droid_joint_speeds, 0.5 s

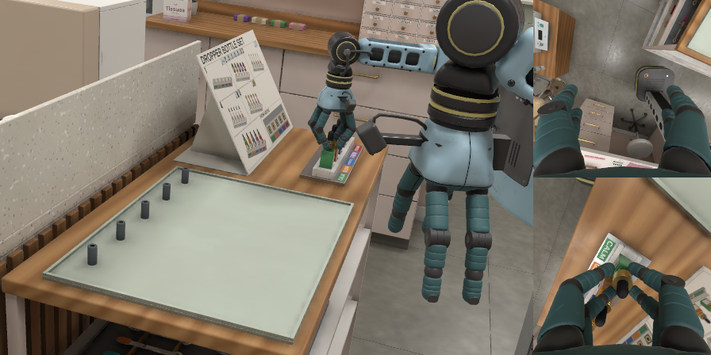R joints 112 116 -112 115 -100 92 166, 289 -521 956, 0 0 -100, 97 24 0, 16, tips 19 -17 131, 19 15 131, -19 17 131, -19 -15 131. L joints 156 86 -127 112 -75 115 -62, 357 403 1162, 0 0 -100, 0 -100 0, 112, tips 19 66 131, 19 -66 131, -19 -66 131, -19 66 131. Torso joints 729. Base. Camera 585 973 1459, -10 -92 -38, -99 6 10

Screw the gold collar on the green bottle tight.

[-0.05, -0.01, 0.04, 0.00, 0.02, -0.01, -0.55, 0.87, 0.000, 0.000, 0.000, 0.000, 0.000, 0.000, 0.000, 0.000, 0.000, 0.000, 0.000, 0.000, 0.00, 0.00, 0.00, 0.00, 0.00, 0.00, 0.00, 0.00, 0.000, 0.000, 0.000, 0.000, 0.000, 0.000, 0.000, 0.000, 0.000, 0.000, 0.000, 0.000, 0.000, 0.000, 0.000, 0.000]
